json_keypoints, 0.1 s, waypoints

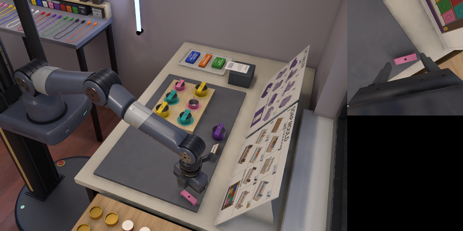R 730 -98 50, 1 2 -100, 93 -37 0, 80. Base. Camera 921 -698 971, -29 68 -67, 92 39 0
{"arm": {"points": [728.5, -100.2, 170.4, 683.1, -79.7, 50.3, 776.3, -117.0, 50.6]}, "base": [0.0, 0.0, 0.000]}

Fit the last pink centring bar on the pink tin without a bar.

{"arm": {"points": [727.8, -102.8, 157.3, 682.6, -81.3, 37.2, 775.7, -118.8, 37.4]}, "base": [0.4, -0.5, 0.000]}
